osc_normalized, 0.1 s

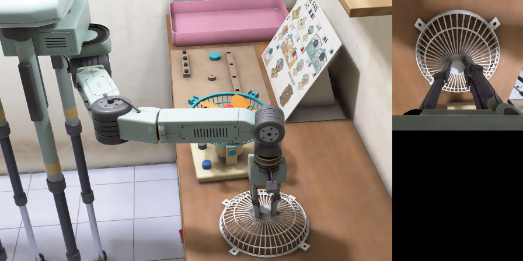R 696 -402 64, 0 0 -100, -100 -7 0, 29. Base. Camera 578 -1473 1084, -3 81 -59, 100 2 -3

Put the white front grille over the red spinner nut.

[0.000, 0.001, 0.080, 0.000, 0.000, 0.000, 0.99, 0.000, 0.000, 0.000]
